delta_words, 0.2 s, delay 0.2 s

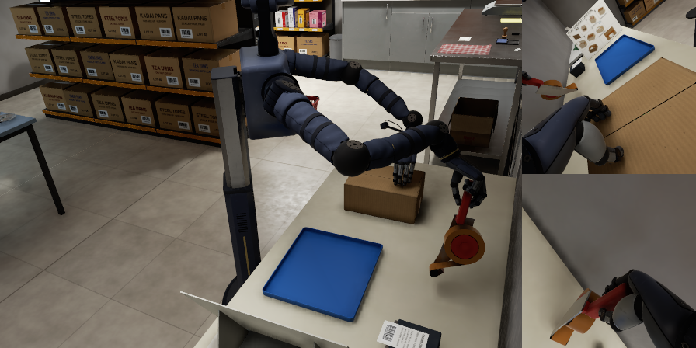R 531 752 1064, -14 93 -35, 93 1 -36, 17, tips 17 31 124, 24 63 125, 6 63 125, -10 43 56, -22 41 51. L 456 887 1456, 0 100 0, 44 0 90, 62, tips 15 -11 124, 21 -87 126, 4 -88 125, -13 -90 122, -27 -92 108. Base. Camera 1786, -4 49 87, 100 9 0

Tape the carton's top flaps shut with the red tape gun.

R left 26 up 88 away 47 tipaway 3 ccw 24 tipleft 4 close 15t500531486i498485495m499482491r500500500l501499501 L down 8 away 3 tipaway 0 open 6t500505500i500498500m500499500r500500500l500500500 B500500500
